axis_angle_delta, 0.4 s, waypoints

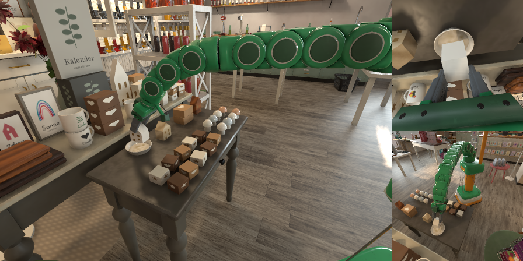R 681 748 777, 35 41 -84, -76 65 0, 43. Camera -47 718 1125, 84 -24 -48, -29 -96 -3

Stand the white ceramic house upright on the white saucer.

position: 0.1 -0.1 -0.6; rotation: 0.82 0.40 0.41 0.1; gripper: 3.1
